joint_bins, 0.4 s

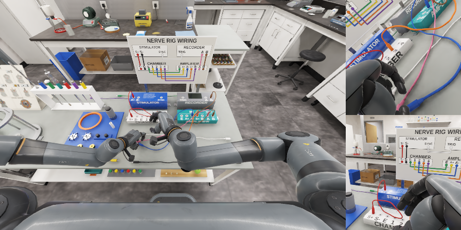R joints 44 45 -85 131 -19 -66 126, 425 91 211, 25 62 -75, 96 -5 27, 27, tips 16 25 123, 25 68 124, 6 69 125, -13 40 67. L joints 57 78 -117 118 -34 -34 121, 427 191 20, 12 -6 -99, -92 37 -13, 9, tips 18 -29 108, 26 -64 109, 6 -44 75, -13 -40 66. Torso joints 715. Base. Head 0 52. Camera 126 0 663, 62 0 -79, 0 -100 0

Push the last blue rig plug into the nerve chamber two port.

128 128 128 128 128 128 128 73 128 128 128 128 128 128 128 128 128 128 128 128 123 125 131 120 121 132 133 23 128 128 128 128 128 128 128 128 128 128 128 128 128 128 128 128 128 128
